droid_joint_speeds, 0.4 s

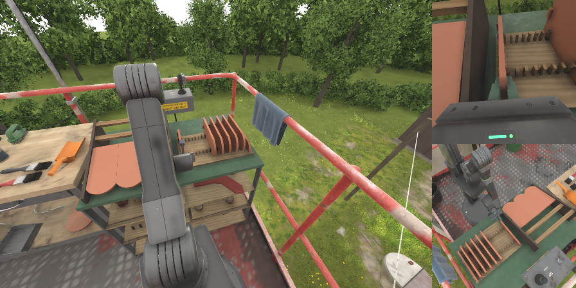R joints 13 48 116 0 -37 0, 551 -175 53, 78 -17 -60, -21 -98 0, 12. Torso joints 463. Base. Camera -93 -42 693, 67 -36 -65, -47 -88 0

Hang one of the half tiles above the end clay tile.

[-0.11, -0.53, -0.07, 0.53, 0.55, -0.62, 1.00, 0.000, 0.000, 0.000, 0.000]
